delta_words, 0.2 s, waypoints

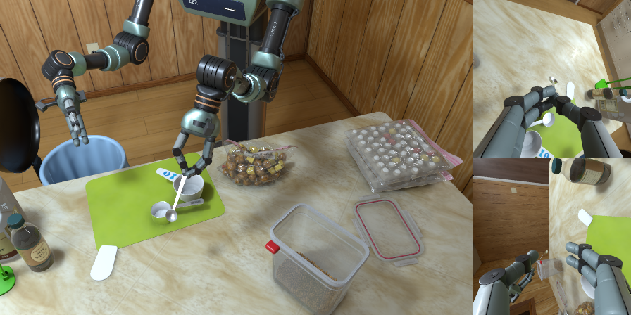R -417 708 795, 39 36 -85, -18 93 31, 42, tips 0 -30 145, 12 29 147, -12 29 146. L -115 686 645, -30 79 -54, -92 -39 -5, 0, tips 0 3 144, 12 -3 145, -12 -4 146. Camera 974, 0 71 71, 100 0 0

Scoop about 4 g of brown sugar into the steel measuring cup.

R left 18 up 16 away 9 tipnear 5 ccw 1 tipleft 12 open 1t500500500i500500500m500500500 L right 53 up 23 near 20 tipnear 3 ccw 10 tipright 1t500491495i500507496m500511494
